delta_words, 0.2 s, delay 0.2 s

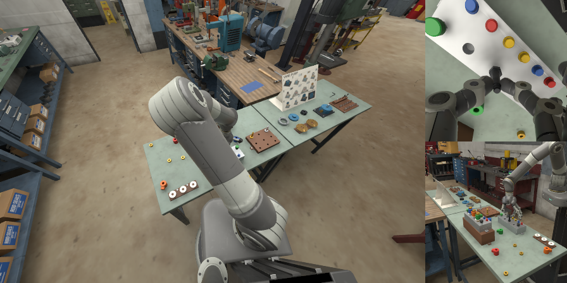R 64 753 484, -2 100 -4, -40 -4 -92, 6, tips 0 -15 175, 30 95 176, 0 14 177, -30 95 176. Base. Camera 866, 0 81 59, 100 0 0

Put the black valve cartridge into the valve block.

R right 0 ccw 16 open 6t500497500i500501500m500503500r500500500 B500500500
